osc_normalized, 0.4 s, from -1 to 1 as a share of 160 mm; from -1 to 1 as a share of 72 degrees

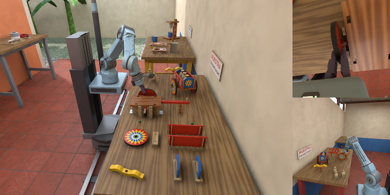R 416 -510 108, 39 0 -92, 0 -100 0, 9. Base. Camera 515 -1509 637, -7 86 -50, 100 8 -1

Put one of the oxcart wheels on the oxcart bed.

[0.000, -0.046, 0.000, 0.000, 0.000, 0.000, 1.00, 0.000, 0.000, 0.000]
